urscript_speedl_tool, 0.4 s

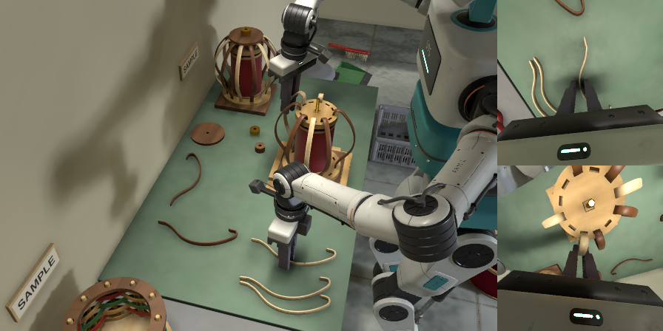R 100 783 1076, -4 100 5, -72 0 -70, 11. L 83 945 699, 0 100 0, 43 0 90, 21. Base. Camera 958, 0 68 73, 100 1 0

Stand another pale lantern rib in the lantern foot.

speedl(in_tool([0.003, 0.000, 0.037, 0.00, 0.00, 0.00]), a=5) # right
rq_move(255) # right
speedl(in_tool([0.000, -0.001, 0.001, 0.00, 0.00, 0.00]), a=5) # left
rq_move(214) # left
set_base([0.000, 0.000, 0.000])
